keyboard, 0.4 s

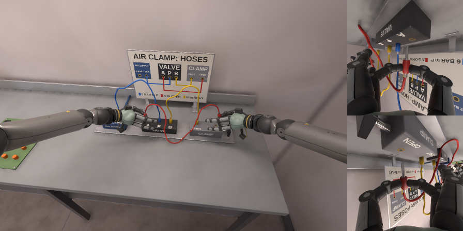R 226 609 585, -61 48 64, -73 -2 -68, 9, tips 0 -16 130, 23 77 145, 0 10 131, -23 78 145. L -140 621 609, 72 48 49, -56 -1 83, 9, tips 0 16 128, 23 -78 145, 0 -10 132, -23 -77 145. Base. Camera 741, 0 72 70, 100 0 0

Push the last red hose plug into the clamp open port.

R> a2 f6 w8 x9 thumb 0 -5 4 index 0 -2 1 middle 0 6 8 ring 0 -2 0 L> d3 f6 w8 x9 thumb 0 7 7 index 0 5 2 middle 0 -10 14 ring 0 4 2
